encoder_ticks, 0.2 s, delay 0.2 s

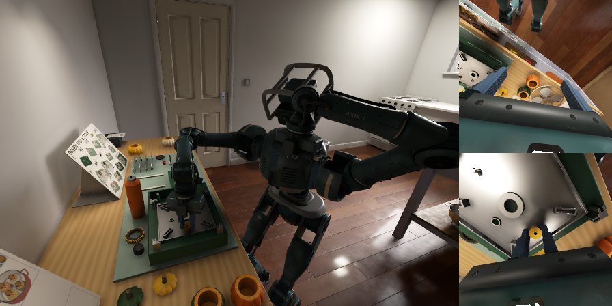R joints 102 20 -95 79 -79 91 -161, 515 -67 98, 1 0 -100, -64 77 0, 25. L joints 155 42 -110 107 142 -102 62, 308 171 327, 0 0 -100, 0 100 0, 110. Torso joints 315. Base. Camera 777 419 618, -62 -67 -42, -74 67 2
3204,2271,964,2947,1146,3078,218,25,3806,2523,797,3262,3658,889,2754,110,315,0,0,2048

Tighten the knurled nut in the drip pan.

3226,2268,930,2947,1171,3058,558,0,3806,2522,798,3260,3659,888,2753,110,314,0,0,2048
